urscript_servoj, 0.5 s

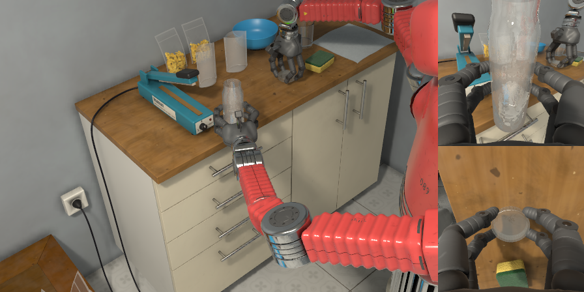R joints 72 91 -73 74 -88 80 -151, 391 -722 834, 5 -2 -100, 70 -71 5, 32, tips 20 -23 145, 18 24 145, -18 28 146, -18 -29 146. L joints 77 -13 -99 59 -105 -13 -90, 534 -397 911, 25 -97 0, -97 -25 0, 50, tips 18 34 146, 18 -32 146, -18 -32 146, -18 33 146. Torso joints 347. Camera 368 852 1794, 13 -77 -62, -99 -11 -7
servoj([1.2643, 1.5838, -1.2805, 1.2972, -1.5318, 1.3904, -2.6410]) # right
rq_move(191) # right
set_thumb([0.020, -0.023, 0.145]) # right
set_index([0.018, 0.024, 0.145]) # right
set_middle([-0.018, 0.028, 0.146]) # right
set_ring([-0.018, -0.029, 0.146]) # right
servoj([1.3395, -0.2349, -1.7240, 1.0260, -1.8292, -0.2320, -1.5770]) # left
rq_move(153) # left
set_thumb([0.018, 0.034, 0.146]) # left
set_index([0.018, -0.032, 0.146]) # left
set_middle([-0.018, -0.032, 0.146]) # left
set_ring([-0.018, 0.033, 0.146]) # left
set_torso([0.347])

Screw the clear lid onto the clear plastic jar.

servoj([1.4401, 1.7288, -1.2301, 1.6464, -1.5994, 1.3805, -2.6038]) # right
rq_move(219) # right
set_thumb([0.019, -0.007, 0.139]) # right
set_index([0.018, -0.001, 0.135]) # right
set_middle([-0.018, 0.000, 0.136]) # right
set_ring([-0.018, 0.002, 0.135]) # right
servoj([1.3399, -0.2355, -1.7277, 1.0236, -1.8301, -0.2350, -1.5732]) # left
rq_move(184) # left
set_thumb([0.018, 0.006, 0.137]) # left
set_index([0.018, 0.007, 0.130]) # left
set_middle([-0.018, 0.007, 0.130]) # left
set_ring([-0.018, -0.006, 0.131]) # left
